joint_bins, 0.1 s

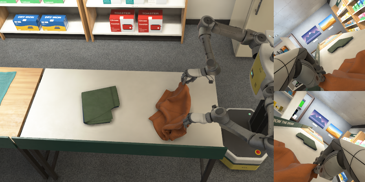R joints 97 37 -83 118 -145 93 -76, 604 15 161, 46 0 -89, 89 0 46, 0, tips 17 41 134, 27 55 136, 6 54 136, -11 51 131. L joints 63 96 -85 134 4 -48 102, 604 354 165, 46 0 -89, -89 0 -46, 0, tips 17 -43 134, 26 -55 136, 6 -53 136, -11 -52 132. Torso joints 623. Base. Camera 794 1270 1693, 7 -60 -79, -100 -7 -4

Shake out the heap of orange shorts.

126 126 126 132 127 133 132 0 128 128 128 128 128 128 128 128 128 128 128 128 122 129 127 131 121 127 132 0 128 128 128 128 128 128 128 128 128 128 128 128 128 128 128 128
